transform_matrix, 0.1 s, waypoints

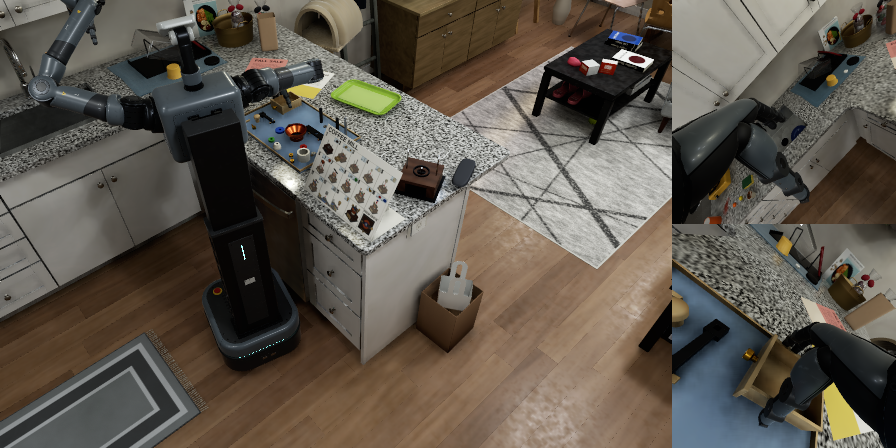R 569 -496 50, 1 0 -100, 97 26 0, 96, tips 17 -13 122, 29 104 124, 6 104 125, -18 102 121. L 547 255 583, 0 0 -100, -100 0 0, 96, tips 17 13 122, 29 -106 123, 6 -107 125, -18 -107 121. Base. Camera -1619 258 1494, 63 -30 -71, -45 -89 -2
right matrix: -0.260 0.966 0.005 0.569 0.966 0.260 -0.001 -0.496 -0.003 0.005 -1.000 0.050; gripper: 0.096; thumb: 0.017 -0.013 0.122; index: 0.029 0.104 0.124; middle: 0.006 0.104 0.125; ring: -0.018 0.102 0.121
left matrix: 0.000 -1.000 -0.001 0.547 -1.000 0.000 0.000 0.255 0.000 0.001 -1.000 0.583; gripper: 0.096; thumb: 0.017 0.013 0.122; index: 0.029 -0.106 0.123; middle: 0.006 -0.107 0.125; ring: -0.018 -0.107 0.121
base: 0.000 0.000 0.000

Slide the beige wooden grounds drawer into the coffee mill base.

right matrix: -0.259 0.966 -0.003 0.569 0.966 0.259 0.003 -0.496 0.004 -0.002 -1.000 0.050; gripper: 0.090; thumb: 0.017 -0.009 0.124; index: 0.028 0.096 0.125; middle: 0.006 0.099 0.124; ring: -0.017 0.097 0.121
left matrix: 0.000 -1.000 -0.001 0.547 -1.000 0.000 -0.001 0.255 0.001 0.001 -1.000 0.583
